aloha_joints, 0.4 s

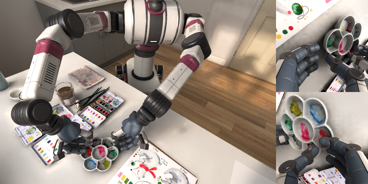R joints 141 25 14 50 1 -71 64, 763 -327 30, -5 41 -91, 15 -90 -42, 15, tips 0 -16 145, 23 4 142, 0 16 147, -23 14 146. L joints 126 -15 54 38 -31 -47 132, 762 -200 25, 10 -55 -83, 14 -82 56, 12, tips 0 16 145, 23 -14 146, 0 -14 146, -23 -14 146. Torso joints 49. Camera 1052 -182 567, -72 11 -68, 10 99 5
[2.205, -0.258, 0.949, 0.656, -0.534, -0.819, 2.305, 0.10, 0.000, 0.016, 0.145, 0.023, -0.014, 0.146, 0.000, -0.014, 0.146, -0.023, -0.014, 0.146, 2.467, 0.429, 0.240, 0.868, 0.022, -1.231, 1.115, 0.12, 0.000, -0.016, 0.145, 0.023, 0.004, 0.142, 0.000, 0.016, 0.147, -0.023, 0.014, 0.146, 0.049]

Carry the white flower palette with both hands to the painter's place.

[2.232, -0.255, 0.947, 0.671, -0.532, -0.824, 2.317, 0.10, 0.000, 0.016, 0.145, 0.023, -0.014, 0.146, 0.000, -0.014, 0.146, -0.023, -0.014, 0.146, 2.473, 0.427, 0.240, 0.865, 0.024, -1.250, 1.119, 0.09, 0.000, -0.017, 0.145, 0.023, 0.028, 0.150, 0.000, 0.013, 0.146, -0.023, 0.014, 0.146, 0.047]
